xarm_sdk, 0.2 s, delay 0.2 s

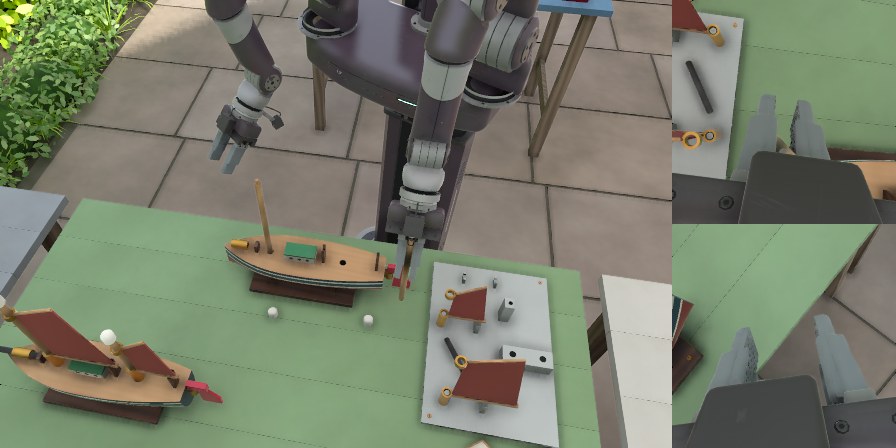R 359 -278 172, 59 -18 -79, -29 -96 0, 47. L 406 234 230, 55 23 -81, 37 -93 -1, 15. Base. Camera 897 430 1028, -50 -36 -79, -58 81 0
right.set_servo_cartesian([359.1, -277.9, 172.2, -179.7, -38.0, -17.1])
right.set_gripper_position(423)
left.set_servo_cartesian([406.1, 234.1, 229.9, -179.4, -36.3, 21.6])
left.set_gripper_position(138)
base.move(0.0, 0.0, 0.0)

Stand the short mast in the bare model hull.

right.set_servo_cartesian([359.1, -278.0, 172.2, -179.6, -38.0, -17.1])
left.set_servo_cartesian([407.3, 135.2, 238.4, -180.0, -35.8, 14.5])
left.set_gripper_position(1)
base.move(0.1, -0.1, 0.0)
